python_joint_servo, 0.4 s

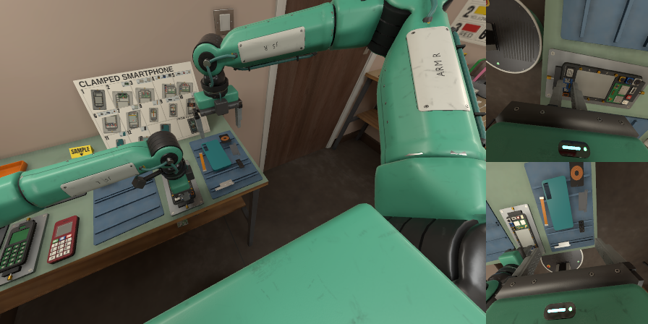R joints 120 36 -117 104 -69 77 -119, 566 -172 197, 0 -1 -100, -1 -100 1, 110. L joints 80 20 -92 105 -100 88 -4, 496 -3 31, 0 0 -100, 100 0 0, 17. Torso joints 584. Base. Camera 126 -35 552, 60 -29 -75, -44 -90 0
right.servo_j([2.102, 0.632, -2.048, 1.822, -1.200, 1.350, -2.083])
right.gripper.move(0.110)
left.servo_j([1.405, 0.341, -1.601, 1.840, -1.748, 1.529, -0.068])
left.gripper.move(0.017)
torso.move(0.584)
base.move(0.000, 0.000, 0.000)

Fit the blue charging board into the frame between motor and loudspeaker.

left.servo_j([1.406, 0.341, -1.601, 1.840, -1.747, 1.530, -0.067])
left.gripper.move(0.027)
